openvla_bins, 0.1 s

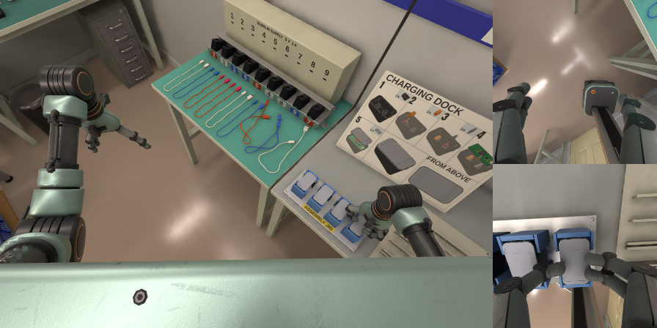R 367 197 785, 1 48 88, 71 61 -35, 24, tips 0 -21 129, 12 20 130, -12 20 130. L -367 -54 706, 0 48 88, 100 -1 1, 126, tips 0 75 145, 12 -74 147, -12 -74 147. Base. Camera 1646, 0 -47 -88

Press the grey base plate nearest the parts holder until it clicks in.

128 129 129 128 128 128 49 128 128 128 128 128 128 128 128 128 128 128 128 128 128 128 255 128 128 128 128 128 128 128 128 128 128 128 128
